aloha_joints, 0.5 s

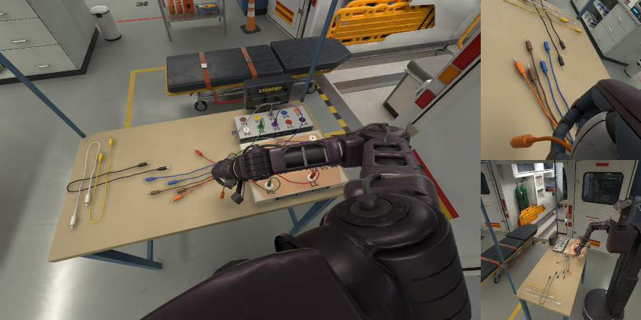R joints 38 59 -72 134 27 -60 50, 367 -112 954, -2 3 -100, 87 50 0, 0, tips 14 30 90, 17 38 90, 5 38 52, -9 36 47, -18 35 43. Torso joints 787. Base. Head -28 57. Camera 112 -36 1494, 48 -25 -84, -47 -88 0
[0.666, 1.037, -1.262, 2.346, 0.463, -1.046, 0.874, 0.00, 0.014, 0.030, 0.090, 0.017, 0.038, 0.090, 0.005, 0.038, 0.052, -0.009, 0.036, 0.047, -0.018, 0.035, 0.043, 0.787, 0.000, 0.000, 0.000, -0.489, 0.996]

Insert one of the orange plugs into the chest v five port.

[0.565, 0.881, -1.295, 2.151, 0.296, -0.992, 0.871, 0.00, 0.016, 0.041, 0.084, 0.020, 0.027, 0.081, 0.005, 0.038, 0.052, -0.009, 0.036, 0.047, -0.018, 0.034, 0.043, 0.787, 0.000, 0.000, 0.000, -0.487, 0.996]
